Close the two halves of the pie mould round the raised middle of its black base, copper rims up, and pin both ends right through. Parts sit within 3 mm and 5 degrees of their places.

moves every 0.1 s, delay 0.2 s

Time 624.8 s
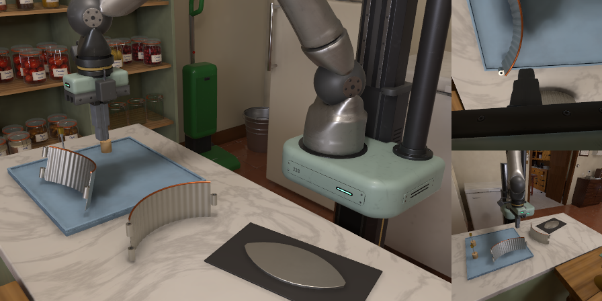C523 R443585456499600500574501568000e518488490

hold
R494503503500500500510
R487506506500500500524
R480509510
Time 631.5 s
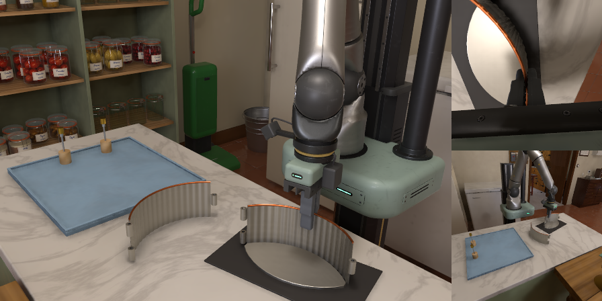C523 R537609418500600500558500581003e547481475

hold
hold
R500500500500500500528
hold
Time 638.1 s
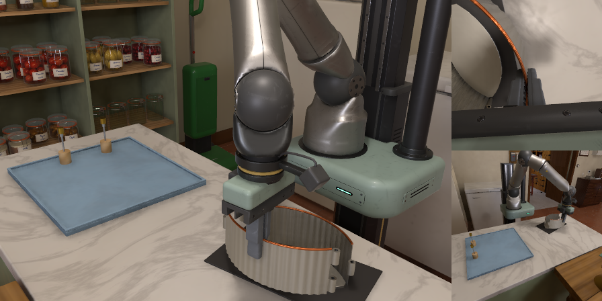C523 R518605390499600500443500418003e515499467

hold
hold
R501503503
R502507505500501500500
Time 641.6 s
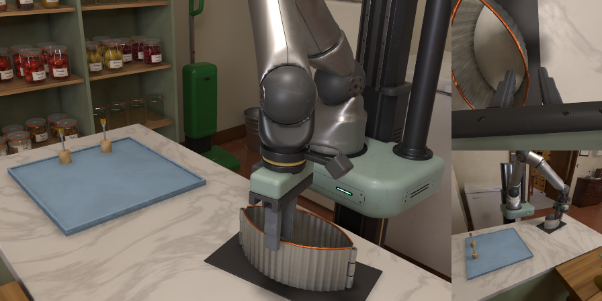C523 R522601398500600499443499418031e519493474

R465493533e494493530
R456496540500501500500e495493533
R452498544500501500503
R451498546
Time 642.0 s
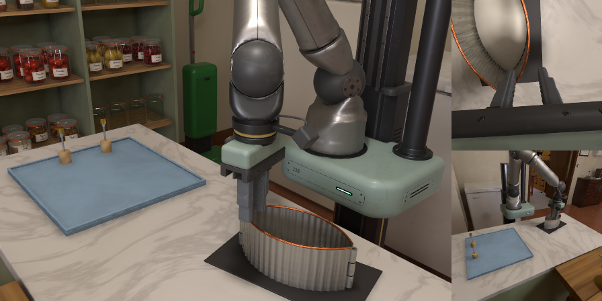C523 R508597411500600499442499418031e518489487

R451499546
R450498546501501500500
R450498546
R451498546
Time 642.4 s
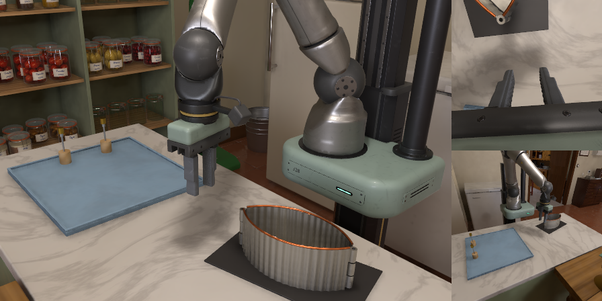C523 R485596431500600499442500419034e516488501

R451499546500500500503e490507528
R451499545e488510527
R451498546e488511525
R451498545501501501500e487512523
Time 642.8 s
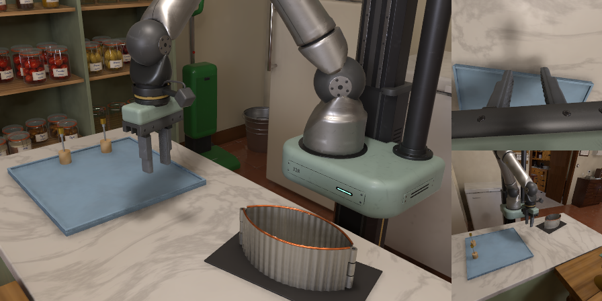C523 R463595451501600499441500419037e511491513

R451498546
R451498546500501500500
R451498546500501500503
R450499545
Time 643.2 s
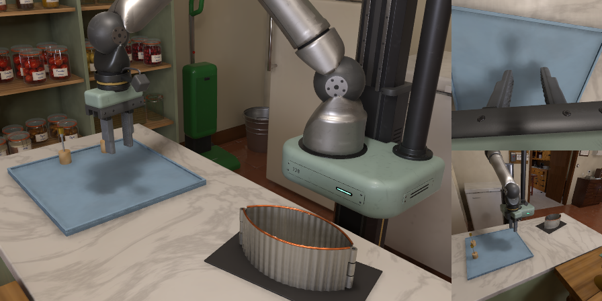C523 R438594474501600500440500420037e505497523

R451499545
R451499545
R453498544500501501500
R458499539
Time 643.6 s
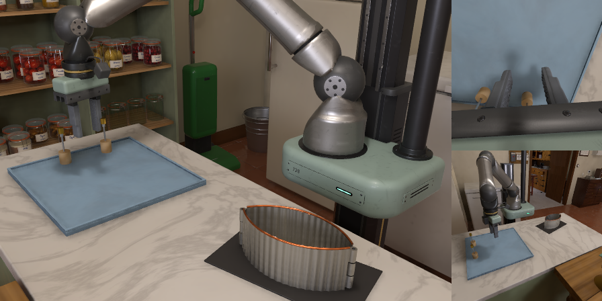C523 R419593491501600500440500420040e496507529

R466499532
R475499522e486521503
R486499513
R494500505
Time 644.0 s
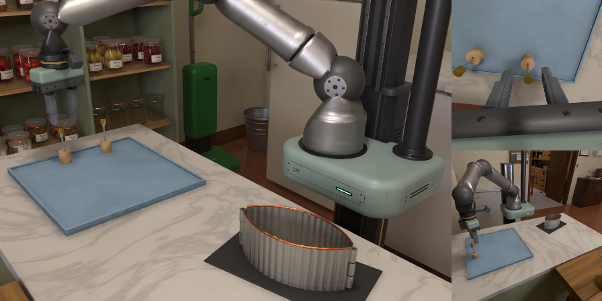C523 R403593505500600500440500420040e489518531

hold
hold
hold
R500508499500500500497
R499517499500500500493
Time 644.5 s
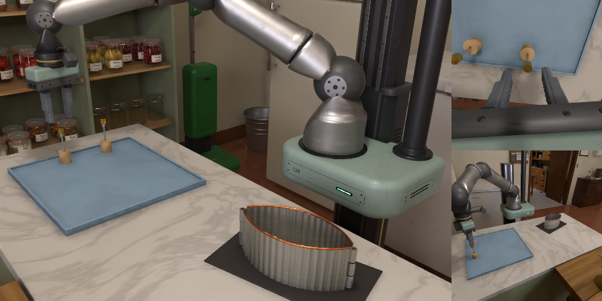C523 R402593507500600500440500420040e488520531

R499520499
R500516499
R500510499
hold
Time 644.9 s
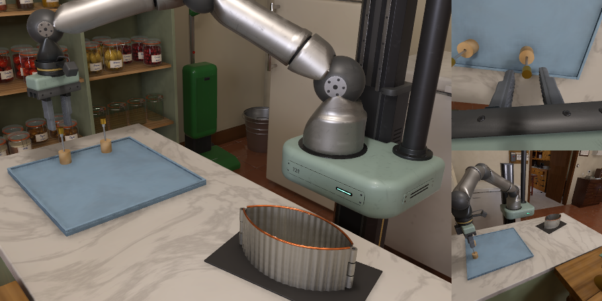C523 R402599506500600500440500420033e486522532

hold
hold
R500500500500500500467
hold
hold
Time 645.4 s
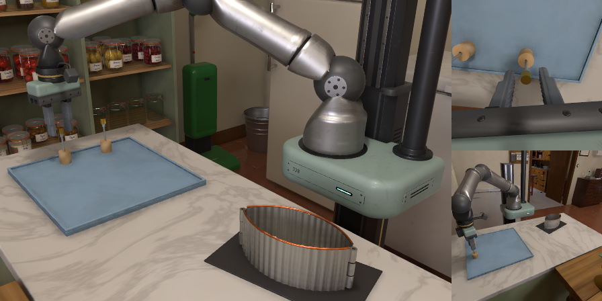C523 R402601506500600500440500420033e486523532

hold
R500494500
R499485501
R500477500
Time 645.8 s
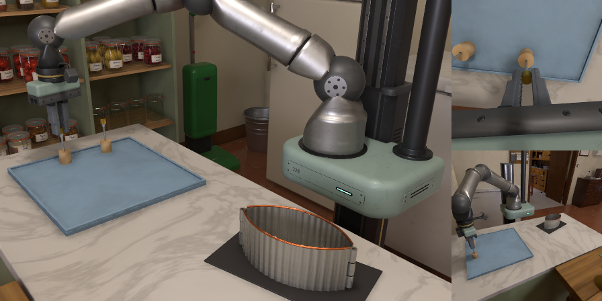C523 R402601506500600500440500420012e486522531

R501475499
R509477493
R521483484
R533488474
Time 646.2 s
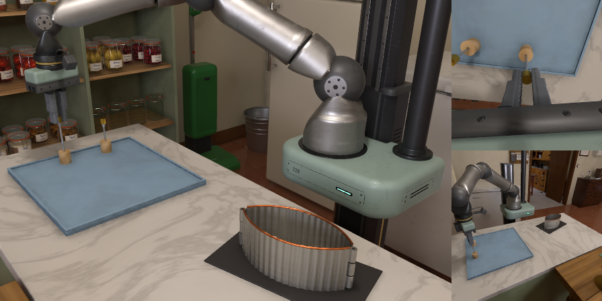C523 R402591506500600500440500420012e489517530

R543492465501500500500e525468498
R548494461
R550495460500500500500
R551495459
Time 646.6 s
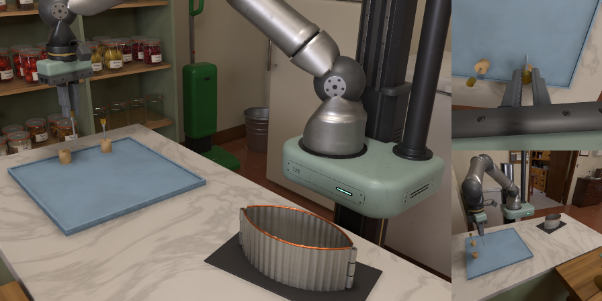C523 R418586493499600501440500420012e500504529

R551494459500500500500
R550494459
R550494459500500500500
R550495459e524482483
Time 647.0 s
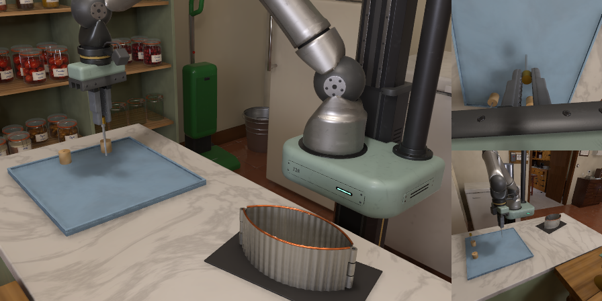C523 R441584476498600501440500420012e512491522

R550495459500500500500e523484483
R550495459501500500500e523486481
R550494459e522487481
R550494459500500500500e521489481
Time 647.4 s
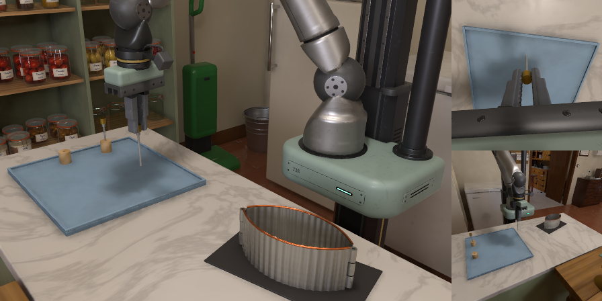C523 R463582458497600502439500421012e523484514

R550495459e519491482
R550495459500500500500e516494482
R550494460e512495482
R547495462501499500500e508497483
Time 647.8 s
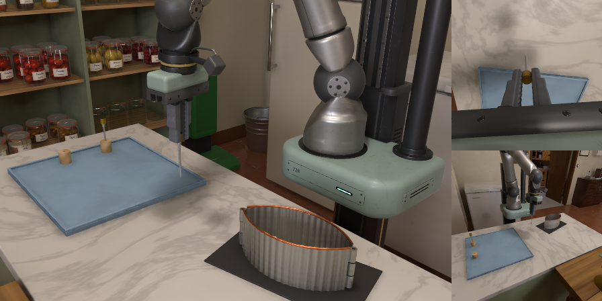C523 R486580440497600502439500421012e532480506

R542498466e504500484
R533503473500500500500e499502487
R521508483
R510509491
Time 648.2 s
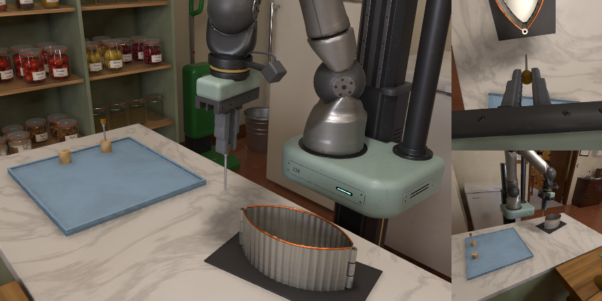C523 R506578424496600503440500420012e534479499

hold
hold
hold
R500500500
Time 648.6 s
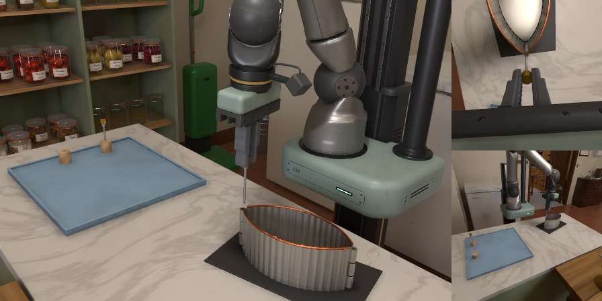C523 R510581421496600503440500420012e532480497

R500501501499500500505
R499504503498500500500
R498505503498500500500
R499506501
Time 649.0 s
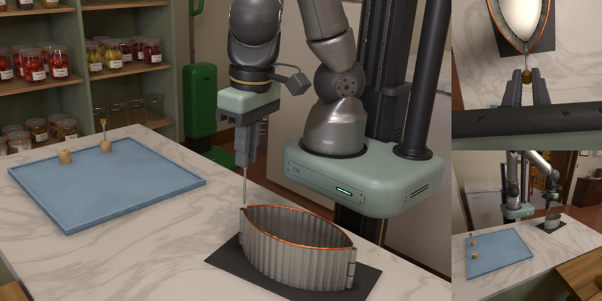C523 R510582422496600502440499420012e533480498

R500506500
R500507500
R500509500
R500511500
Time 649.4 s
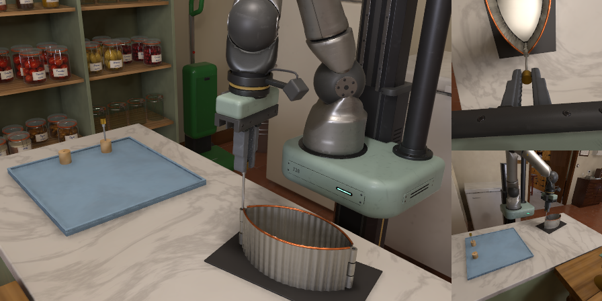C523 R509585422496600501440498420013e532480497

R500513500
R500514500
R500514500
R500515500
